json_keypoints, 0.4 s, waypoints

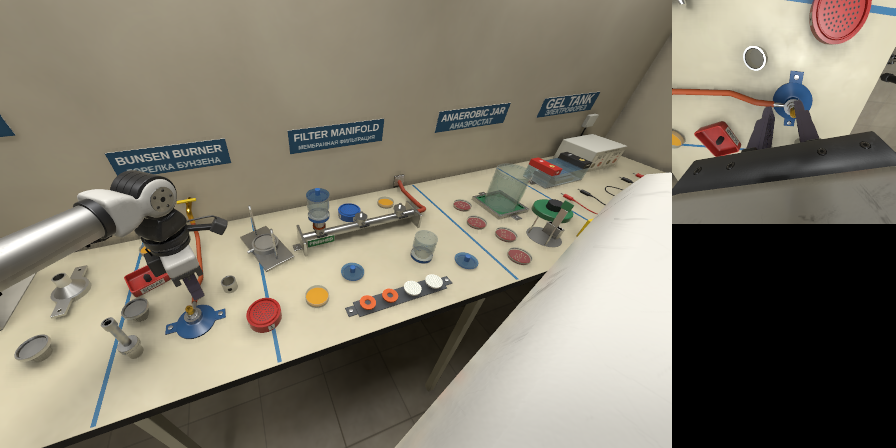R 689 -44 86, 0 0 -100, -100 -1 0, 29. Base. Camera 237 -53 535, 61 -48 -63, -62 -78 0
{"arm": {"points": [688.5, -43.3, 206.3, 713.3, -43.6, 86.4, 664.5, -44.1, 86.2]}, "base": [0.0, 0.0, 0.000]}

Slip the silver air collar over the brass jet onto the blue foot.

{"arm": {"points": [717.3, -108.3, 181.7, 752.6, -108.4, 61.9, 682.7, -109.1, 61.6]}}
